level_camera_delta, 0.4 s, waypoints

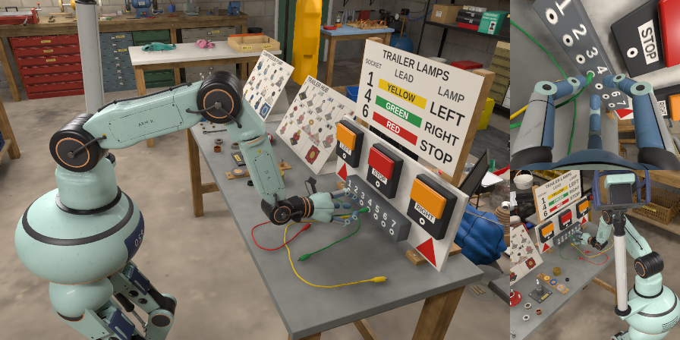R 297 654 909, 93 20 31, 37 -49 -79, 30, tips 0 -23 146, 20 11 146, -20 12 146. Base. Camera 1545, 0 50 87, 100 -1 0

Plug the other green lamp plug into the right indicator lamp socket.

R487479496500500500501t500500500i501500500m499501500
